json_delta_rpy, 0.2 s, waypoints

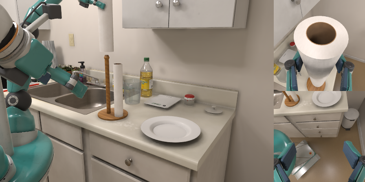R 373 -372 337, 43 62 -65, 75 -65 -12, 96. L 483 274 563, 82 -38 -43, -42 -91 0, 61. Camera 451 -820 449, 16 95 -27, 99 -17 0

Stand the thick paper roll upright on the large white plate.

{"right": {"position": {"x": -0.1, "y": -0.1, "z": 0.0}}, "left": {"position": {"x": 12.8, "y": -10.3, "z": -0.2}, "rotation": {"roll": 0.0, "pitch": 0.0, "yaw": -0.5}, "grip": 0.60}}
